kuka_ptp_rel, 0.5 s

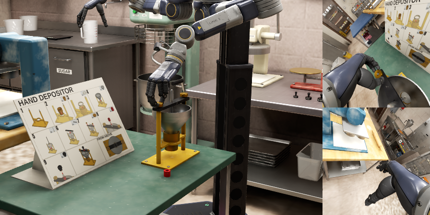R joints 61 96 -62 108 77 -89 45, 483 -238 1197, 0 0 -100, 100 0 0, 96, tips 15 -12 123, 21 106 124, 4 106 125, -13 107 122, -28 104 102. L joints 106 101 -109 113 60 -41 57, 363 496 1008, 0 0 -100, -84 -54 0, 25, tips 22 -26 124, 24 -66 125, 5 -65 125, -10 -43 56, -22 -42 51. Torso joints 644. Base. Camera 764 2041 1419, -25 -93 -26, -97 26 0

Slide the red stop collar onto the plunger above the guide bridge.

R: PTP_REL {A1 -0.02, A2 -0.03, A3 -0.04, A4 -0.08, A5 -0.02, A6 0.04, A7 -0.06}
L: PTP_REL {A1 -0.12, A2 -0.08, A3 -0.06, A4 -0.13, A5 0.04, A6 0.03, A7 -0.15}
L: GRIP(33.8)
L: SET_thumb({thumb_x -3.5, thumb_y 3.5, thumb_z 0.1})
L: SET_index({index_x 0.1, index_y -3.8, index_z 0.1})
L: SET_middle({middle_x 0.9, middle_y -3.6, middle_z 0.0})
L: SET_ring({ring_x 0.2, ring_y 1.3, ring_z 6.8})
L: SET_little({little_x 0.1, little_y 1.7, little_z 5.1})
